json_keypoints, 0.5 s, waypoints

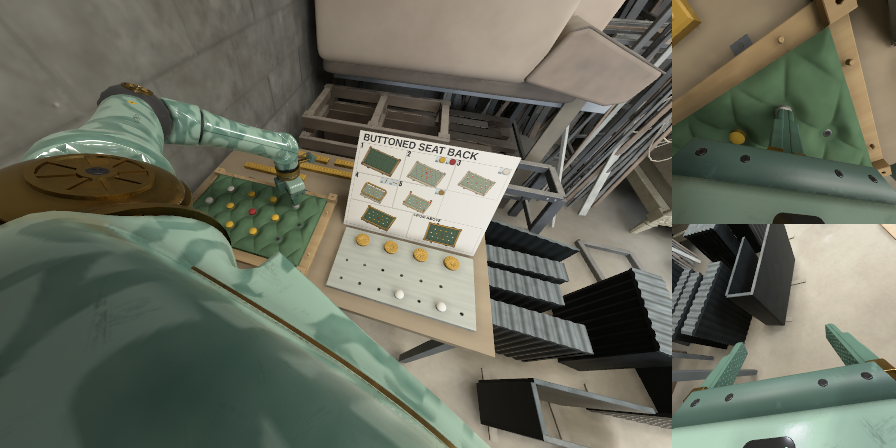R 76 -501 654, 64 -37 -68, -65 -74 -21, 110. L 360 491 910, 0 0 -100, -30 -95 0, 0. Base. Head 43 54. Camera 84 47 1479, 43 40 -81, 68 -73 0
{"right": {"points": [-0.2, -457.0, 735.2, 118.3, -453.6, 667.6, 34.4, -549.2, 640.7]}, "left": {"points": [360.1, 490.6, 1030.2, 356.7, 481.0, 910.2, 362.8, 500.1, 910.2]}, "base": [0.0, 0.0, 0.000], "head": [0.747, 0.949]}

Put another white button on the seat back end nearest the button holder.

{"right": {"points": [0.9, -455.9, 736.4, 119.3, -452.6, 668.7, 35.4, -548.2, 642.0]}, "left": {"points": [357.5, 450.3, 1059.4, 348.5, 421.5, 939.4, 367.3, 478.6, 939.4]}, "base": [0.1, 0.1, 0.000]}
